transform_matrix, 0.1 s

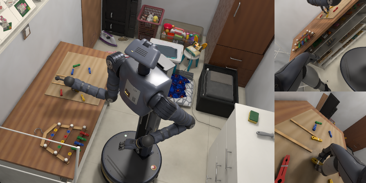R 216 -523 25, 0 0 -100, -82 -57 0, 11, tips 14 32 125, 21 57 124, 4 57 124, -11 46 116, -21 39 60. L 199 137 35, 0 0 -100, -50 86 0, 96, tips 15 12 123, 21 -106 124, 4 -106 125, -13 -107 122, -28 -104 102. Base. Camera 870 747 1622, -49 -46 -74, -77 63 11
right matrix: 0.569 -0.822 0.003 0.216 -0.822 -0.569 0.004 -0.523 -0.001 -0.005 -1.000 0.025; gripper: 0.011; thumb: 0.014 0.032 0.125; index: 0.021 0.057 0.124; middle: 0.004 0.057 0.124; ring: -0.011 0.046 0.116; little: -0.021 0.039 0.060
left matrix: -0.865 -0.502 -0.002 0.199 -0.502 0.865 -0.001 0.137 0.002 0.000 -1.000 0.035; gripper: 0.096; thumb: 0.015 0.012 0.123; index: 0.021 -0.106 0.124; middle: 0.004 -0.106 0.125; ring: -0.013 -0.107 0.122; little: -0.028 -0.104 0.102
base: 0.000 0.000 0.000

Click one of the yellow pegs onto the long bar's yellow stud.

right matrix: 0.597 -0.802 0.003 0.220 -0.802 -0.597 0.004 -0.518 -0.001 -0.005 -1.000 0.049; gripper: 0.000; thumb: 0.015 0.035 0.124; index: 0.021 0.054 0.123; middle: 0.004 0.053 0.123; ring: -0.012 0.048 0.117
